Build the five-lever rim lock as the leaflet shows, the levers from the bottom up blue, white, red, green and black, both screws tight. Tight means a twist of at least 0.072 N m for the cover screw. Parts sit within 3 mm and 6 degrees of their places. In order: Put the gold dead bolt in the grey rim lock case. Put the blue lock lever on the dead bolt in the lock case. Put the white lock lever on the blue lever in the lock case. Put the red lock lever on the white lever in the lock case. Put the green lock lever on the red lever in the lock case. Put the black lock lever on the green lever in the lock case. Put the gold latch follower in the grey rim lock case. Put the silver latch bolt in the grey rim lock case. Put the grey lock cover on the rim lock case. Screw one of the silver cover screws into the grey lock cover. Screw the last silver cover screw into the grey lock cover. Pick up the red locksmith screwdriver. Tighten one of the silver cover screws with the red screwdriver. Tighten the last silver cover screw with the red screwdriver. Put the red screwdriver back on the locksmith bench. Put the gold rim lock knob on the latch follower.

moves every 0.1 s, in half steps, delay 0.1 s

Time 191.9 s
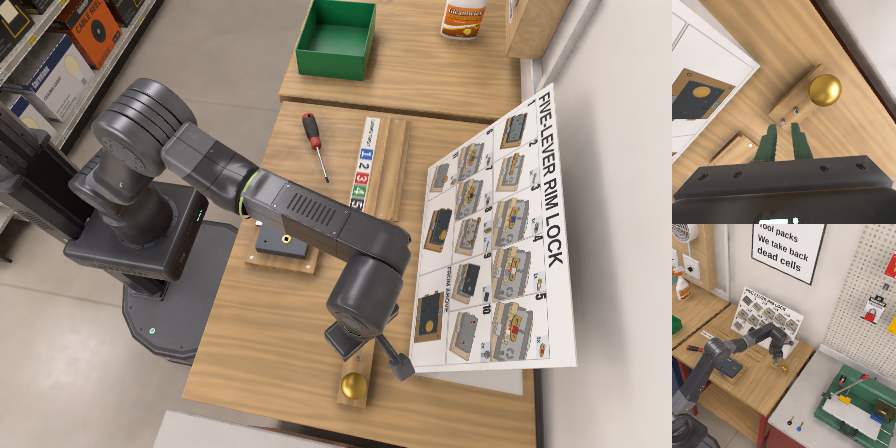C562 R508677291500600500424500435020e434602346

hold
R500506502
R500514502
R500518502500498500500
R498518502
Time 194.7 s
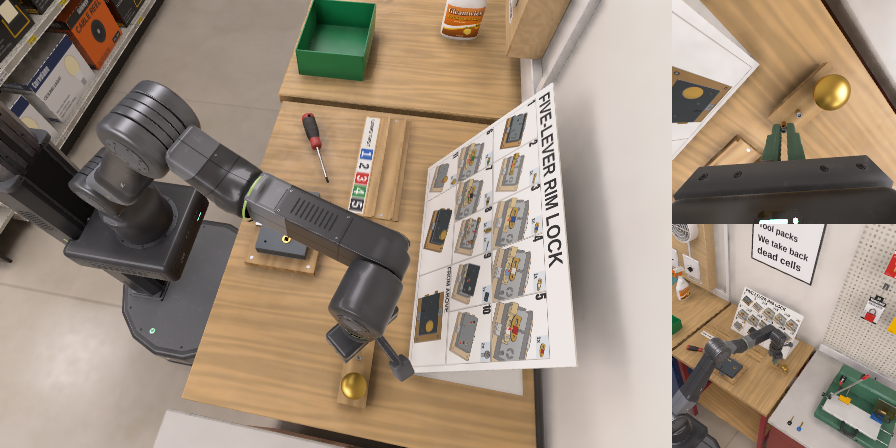C562 R508680291500600500424500435008e435603346

R493478516500498500500
R477488551500488500500
R459490588500478500500
R450492611498474500500
R450498615500472500500
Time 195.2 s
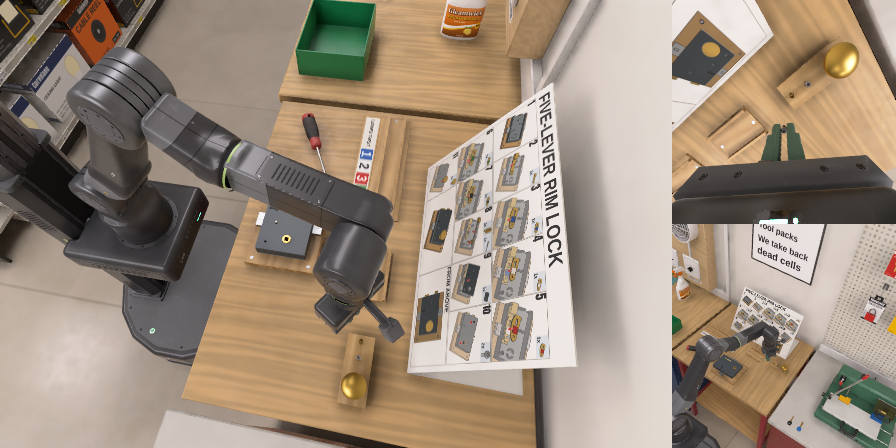C562 R502675304501600500432500427008e428595353

R450500615500472502500
R450498613500472502500
R450498615502472500500
R448498615502472500500
R448498613502472500500
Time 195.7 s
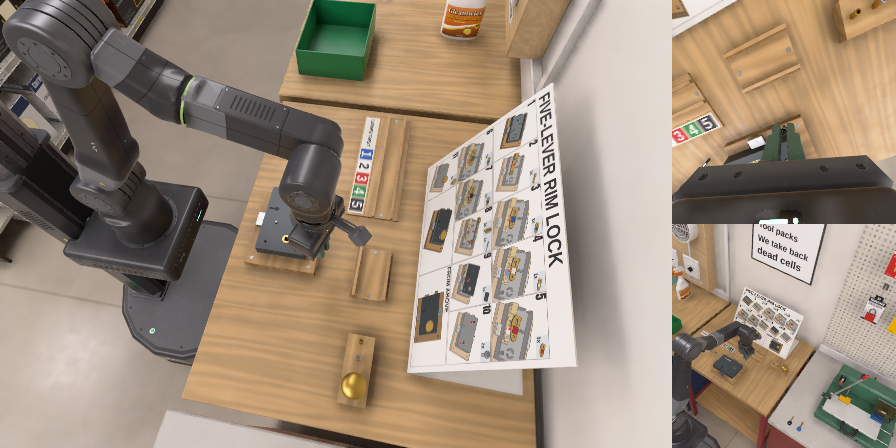C562 R488676335500600499454500411008e411582369

R450498613500472500500
R450502609500474500500
R454504600502476500500
R471510562502484502500
R489514523
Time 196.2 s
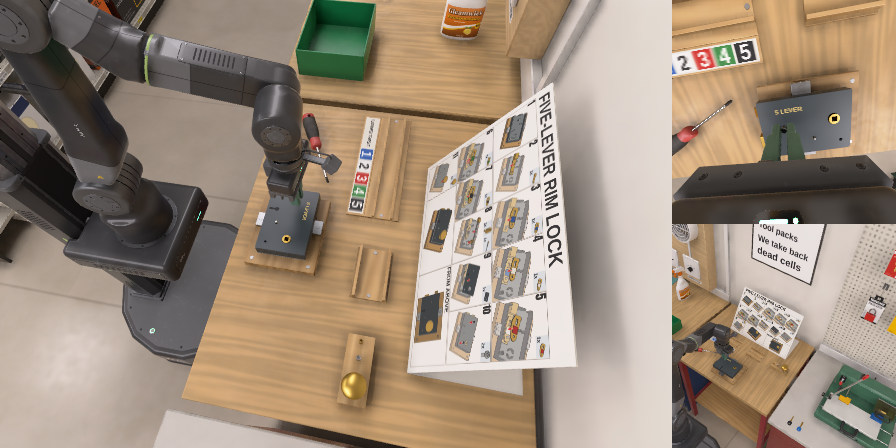C562 R475676364501600499476499403008e395576379

R500510502
hold
hold
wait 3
R500502498
hold
